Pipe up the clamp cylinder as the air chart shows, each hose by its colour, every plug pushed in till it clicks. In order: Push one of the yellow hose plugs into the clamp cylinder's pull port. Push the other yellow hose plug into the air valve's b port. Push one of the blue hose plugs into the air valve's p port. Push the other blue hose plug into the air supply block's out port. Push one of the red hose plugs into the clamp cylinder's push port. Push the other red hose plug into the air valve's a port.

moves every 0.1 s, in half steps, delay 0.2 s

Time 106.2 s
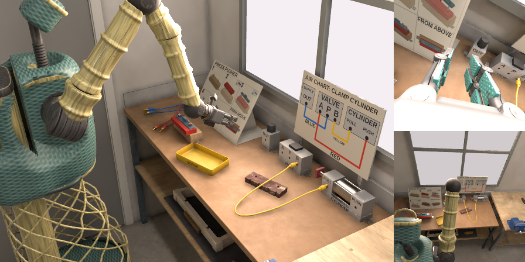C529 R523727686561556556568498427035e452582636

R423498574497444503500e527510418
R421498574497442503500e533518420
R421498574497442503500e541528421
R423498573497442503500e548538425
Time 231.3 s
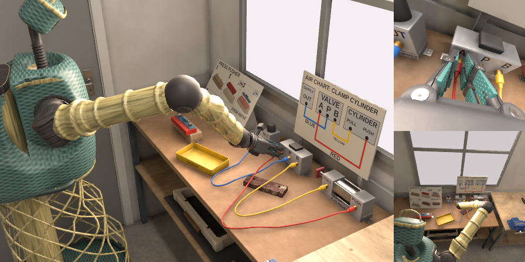C529 R574754662575554537545499411015e483641568

R508498507501500496500
R501498503501500498500
R496500501
R494500498
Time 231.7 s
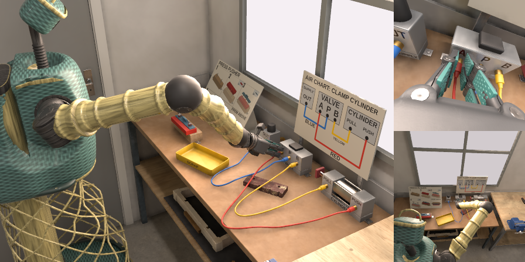C529 R574754662576554537545499410015e483641568

R494498498500500500500
hold
R494498498
R495498496499500502519
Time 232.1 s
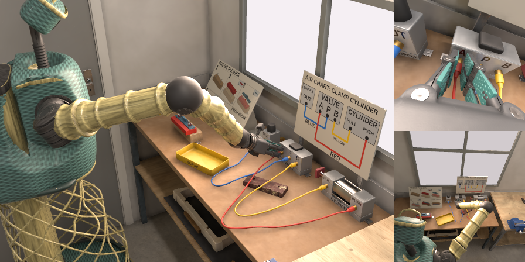C529 R574755662576554537544499410015e483641567

R495498496
R496498499
R499502502500500500500
R497498503
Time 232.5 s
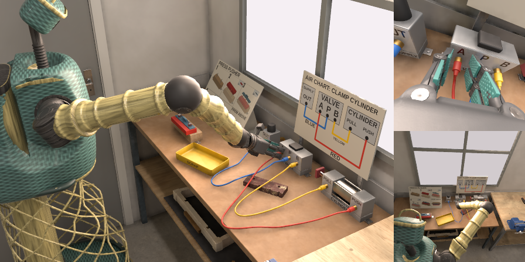C529 R574754661576554537544499410034e482641567

R484480497e489478495
R470460489e478460483
R454440480e465446470
R444430472e454436461
